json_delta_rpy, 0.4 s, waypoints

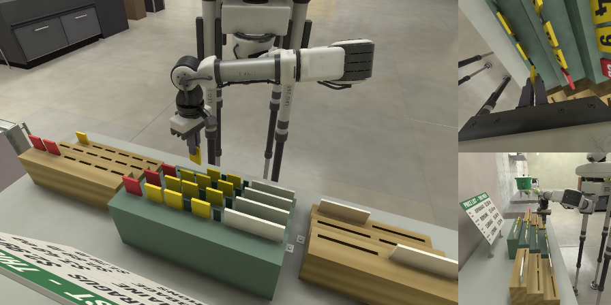R 524 -159 144, 0 0 -100, 83 -56 0, 5. Base. Camera 1110 -39 623, -77 -3 -64, -5 100 1

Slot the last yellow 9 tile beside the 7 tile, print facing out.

{"arm": {"position": {"x": 0.2, "y": 9.2, "z": -28.4}, "rotation": {"roll": -0.1, "pitch": 0.0, "yaw": 14.7}, "grip": 0.00}, "base": {"forward": -0.1, "left": 0.2, "turn_left": 0.0}}
